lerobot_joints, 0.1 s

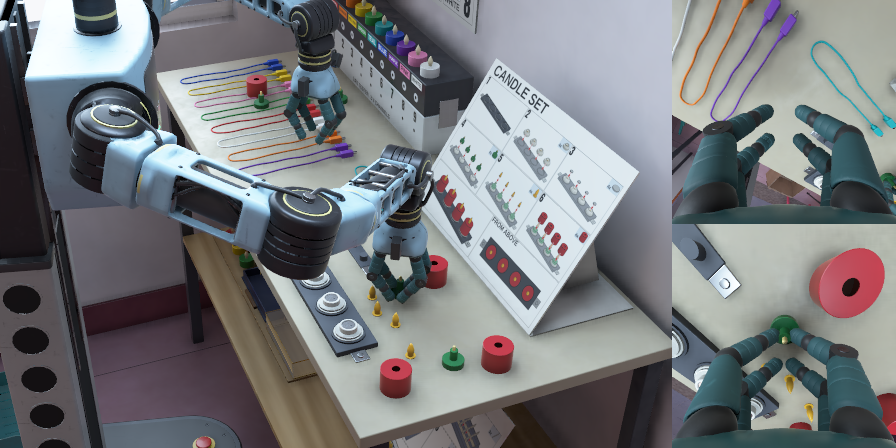R joints 77 36 -94 93 79 -79 78, 482 -139 25, -1 0 -100, 94 -35 -1, 8, tips 19 -11 131, 19 13 131, -19 9 130, -19 -9 130. L joints 82 68 -88 123 -96 87 19, 396 244 111, 0 0 -100, 80 -61 0, 21, tips 19 19 131, 19 -19 131, -19 -19 131, -19 18 131. Torso joints 678. Base. Camera 207 -1400 1015, 11 82 -56, 99 -14 0
{"right_j1.pos": 76.6, "right_j2.pos": 36.5, "right_j3.pos": -93.6, "right_j4.pos": 92.9, "right_j5.pos": 78.7, "right_j6.pos": -79.4, "right_j7.pos": 78.4, "right_grip.pos": 7, "right_thumb_x.pos": 18.6, "right_thumb_y.pos": -11.3, "right_thumb_z.pos": 131.5, "right_index_x.pos": 18.6, "right_index_y.pos": 13.2, "right_index_z.pos": 131.3, "right_middle_x.pos": -18.6, "right_middle_y.pos": 9.3, "right_middle_z.pos": 130.0, "right_ring_x.pos": -18.6, "right_ring_y.pos": -9.4, "right_ring_z.pos": 130.3, "left_j1.pos": 82.2, "left_j2.pos": 67.6, "left_j3.pos": -88.1, "left_j4.pos": 123.4, "left_j5.pos": -95.5, "left_j6.pos": 87.2, "left_j7.pos": 18.6, "left_grip.pos": 19, "left_thumb_x.pos": 18.6, "left_thumb_y.pos": 18.8, "left_thumb_z.pos": 130.9, "left_index_x.pos": 18.6, "left_index_y.pos": -18.6, "left_index_z.pos": 131.2, "left_middle_x.pos": -18.6, "left_middle_y.pos": -18.5, "left_middle_z.pos": 131.3, "left_ring_x.pos": -18.6, "left_ring_y.pos": 18.4, "left_ring_z.pos": 131.4, "t1.pos": 678.3, "forward.pos": 0.0, "left.pos": 0.0, "turn_left.pos": 0.0}

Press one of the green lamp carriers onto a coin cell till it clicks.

{"right_j1.pos": 77.8, "right_j2.pos": 37.8, "right_j3.pos": -92.7, "right_j4.pos": 95.7, "right_j5.pos": 79.1, "right_j6.pos": -81.1, "right_j7.pos": 83.1, "right_grip.pos": 0, "right_thumb_x.pos": 18.6, "right_thumb_y.pos": -3.0, "right_thumb_z.pos": 127.4, "right_index_x.pos": 18.6, "right_index_y.pos": -0.8, "right_index_z.pos": 124.8, "right_middle_x.pos": -18.6, "right_middle_y.pos": 0.1, "right_middle_z.pos": 124.6, "right_ring_x.pos": -18.6, "right_ring_y.pos": 0.7, "right_ring_z.pos": 124.8, "left_j1.pos": 82.3, "left_j2.pos": 67.7, "left_j3.pos": -88.0, "left_j4.pos": 123.5, "left_j5.pos": -95.5, "left_j6.pos": 87.2, "left_j7.pos": 18.6, "left_grip.pos": 19, "left_thumb_x.pos": 18.5, "left_thumb_y.pos": 18.7, "left_thumb_z.pos": 131.6, "left_index_x.pos": 18.6, "left_index_y.pos": -18.3, "left_index_z.pos": 131.4, "left_middle_x.pos": -18.6, "left_middle_y.pos": -18.9, "left_middle_z.pos": 131.4, "left_ring_x.pos": -18.6, "left_ring_y.pos": 18.8, "left_ring_z.pos": 131.4, "t1.pos": 678.2, "forward.pos": 0.0, "left.pos": 0.0, "turn_left.pos": 0.0}
